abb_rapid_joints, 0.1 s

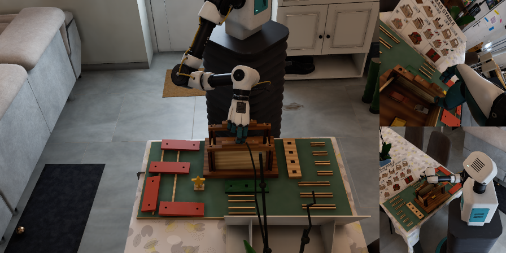R joints -7 40 123 4 -98 55, 359 -443 226, -11 -12 -99, 70 -71 1, 46, tips 15 17 124, 24 78 126, 7 77 125, -10 41 64, -22 40 58. Torso joints 440. Base. Camera 1121 -1241 1254, -60 45 -66, 66 75 -9
MoveAbsJ [-7.0,40.2,123.5,4.3,-97.9,55.2], vmax, fine, tool0;
g_MoveTo 45.6;
Set_thumb [15.2,16.9,124.4];
Set_index [23.6,77.8,125.6];
Set_middle [6.7,77.2,125.1];
Set_ring [-9.8,41.2,64.3];
Set_little [-21.7,39.7,58.0];
Set_torso [439.8];
Set_base [0.0,0.0,0.0];

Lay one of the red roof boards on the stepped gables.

MoveAbsJ [-5.9,45.0,124.9,9.4,-100.5,58.5], vmax, fine, tool0;
g_MoveTo 72.0;
Set_thumb [15.5,3.4,124.0];
Set_index [23.5,90.4,125.2];
Set_middle [6.6,90.5,124.7];
Set_ring [-9.8,40.2,65.3];
Set_little [-21.7,39.8,58.8];
Set_base [0.0,-0.2,0.0];
